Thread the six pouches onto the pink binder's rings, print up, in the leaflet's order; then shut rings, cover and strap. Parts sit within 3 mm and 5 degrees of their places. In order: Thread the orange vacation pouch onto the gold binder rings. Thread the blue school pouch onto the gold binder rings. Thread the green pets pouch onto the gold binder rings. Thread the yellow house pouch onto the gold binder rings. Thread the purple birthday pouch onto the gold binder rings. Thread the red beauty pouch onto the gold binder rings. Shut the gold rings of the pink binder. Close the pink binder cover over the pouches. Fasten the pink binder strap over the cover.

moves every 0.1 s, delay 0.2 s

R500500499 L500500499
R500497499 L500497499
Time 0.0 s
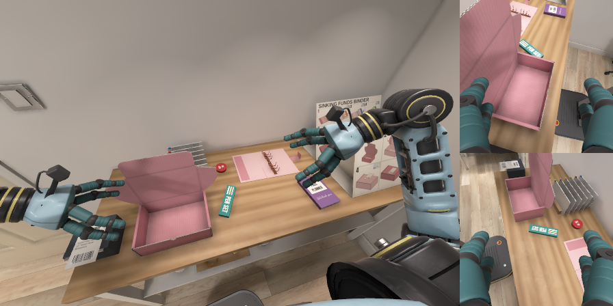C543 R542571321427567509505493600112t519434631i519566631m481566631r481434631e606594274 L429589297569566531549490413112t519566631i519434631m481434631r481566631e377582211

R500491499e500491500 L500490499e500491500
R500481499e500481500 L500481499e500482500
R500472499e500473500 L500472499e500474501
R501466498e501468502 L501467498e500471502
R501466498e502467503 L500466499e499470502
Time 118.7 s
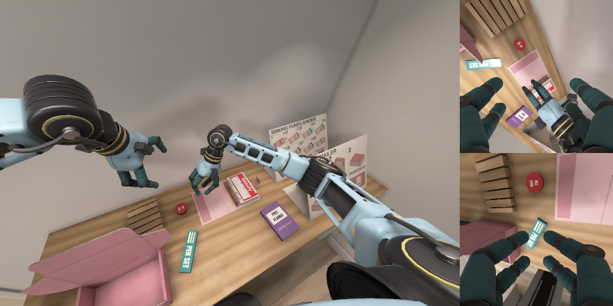C543 R472622334465591477584542536017t518483631i519516631m481517631r481484631e561585315 L448576319505592540506460591081t518549631i519451631m481451631r481548631e385540252

R500475499e499475500 L501475499e500475501
R500475499e499475500 L501474498e500475501
R500474499e499475500 L500474498e500476501
R501478499e499476499 L500478499e500477501
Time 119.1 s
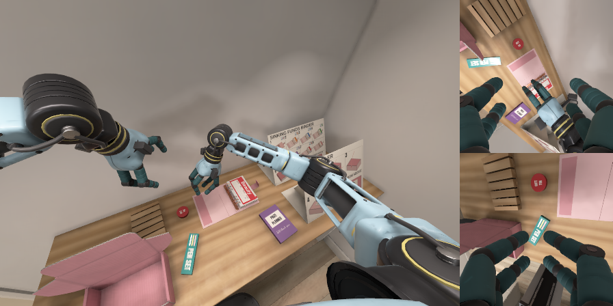C543 R472622334465591477584542536017t518483631i519516631m481517631r481484631e561585314 L448576319505592540506460591081t518549631i519451631m481451631r481548631e385540252

R501485499e499481499 L500485499e500482501
hold
L501498499
hold
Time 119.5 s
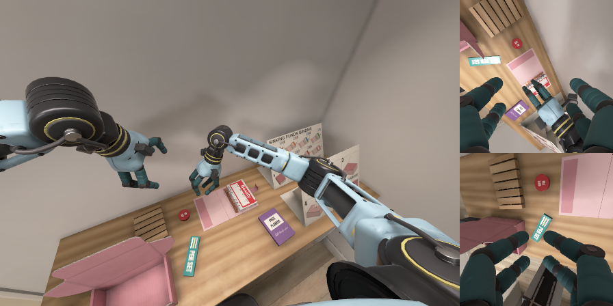C543 R472624334465591477584542536017t518483631i519516631m481517631r481484631e561586314 L448578319505592540506460591081t518549631i519451631m481451631r481548631e385540252

hold
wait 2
B500497501
B501489503
R501499499 B502479506
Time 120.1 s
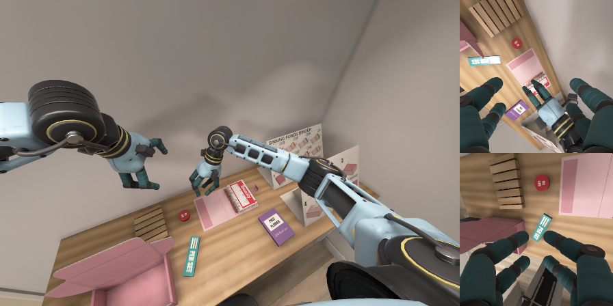C543 R472624334465591477584541536017t518483631i519516631m481517631r481484631e561586314 L448578319505592540505460591081t518549631i519451631m481451631r481548631e385540252

B502469510
B503459512
B504451515
B504444516
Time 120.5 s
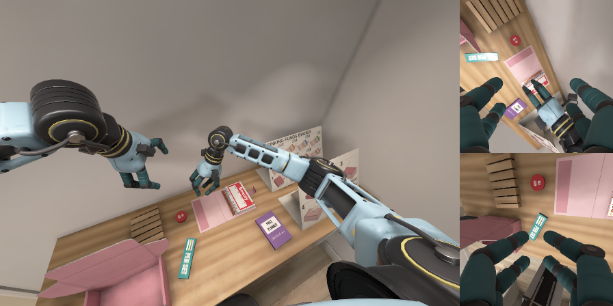C543 R473624334465591477584541536017t518483631i519516631m481517631r481484631e562586315 L449578320505592540505460591081t518549631i519451631m481451631r481548631e387540253

B504440518
B505436519
B506434520
B506434520
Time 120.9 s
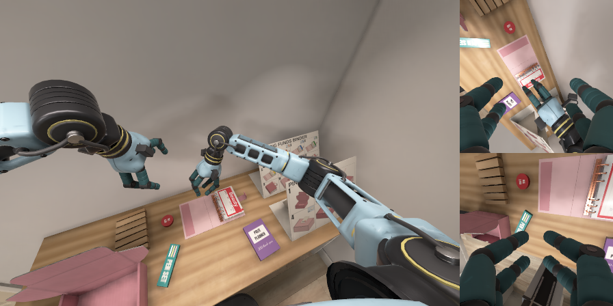C543 R472624334465591477584541536017t518483631i519516631m481517631r481484631e558586313 L448578319505592540505460591081t518549631i519451631m481451631r481548631e382540252

B505436520
B505439519
B504443517
B504450515
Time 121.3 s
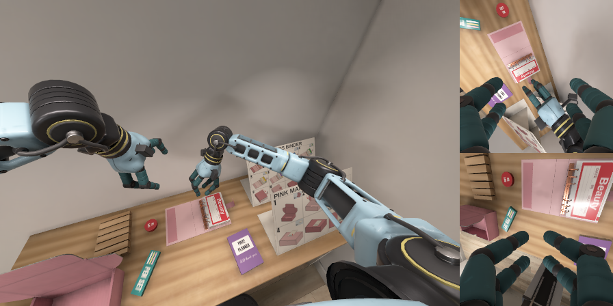C543 R472624334464591477584542536017t518483631i519516631m481517631r481484631e558586312 L448578319505592540506460591081t518549631i519451631m481451631r481548631e382540251

B503458512
B503467510
B502477507
B501488504
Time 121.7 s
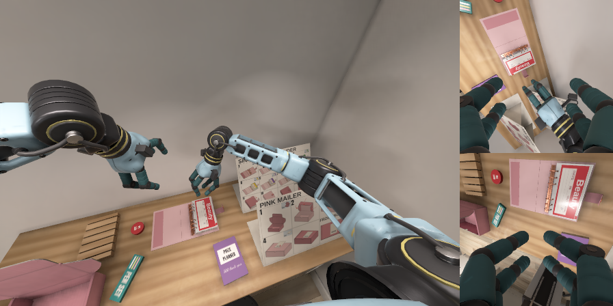C543 R472624333464591477584542536017t518483631i519516631m481517631r481484631e559586314 L447578319505592540506460591081t518549631i519451631m481451631r481548631e384540251

hold
hold
hold
hold
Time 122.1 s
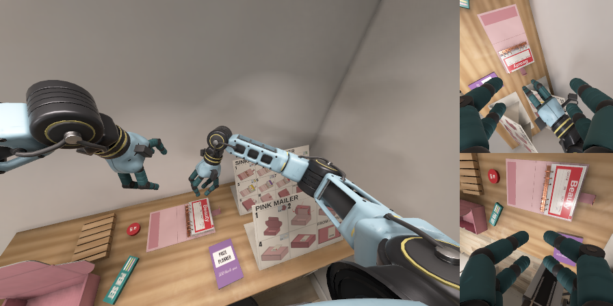C543 R472624333465591477584542536017t518483631i519516631m481517631r481484631e560586314 L447578319505592540505460591081t518549631i519451631m481451631r481548631e385540251

hold
hold
hold
hold
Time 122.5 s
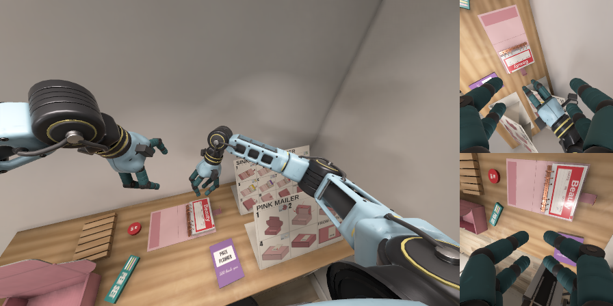C543 R472624334465591477584542536017t518483631i519516631m481517631r481484631e560586314 L448578319505592540506460591081t518549631i519451631m481451631r481548631e385540251

hold
R502506502500499496500 L499508503500502497500
R505514505501498492500 L498519509499505494500
R508526511501497486500 L495536517498509489500
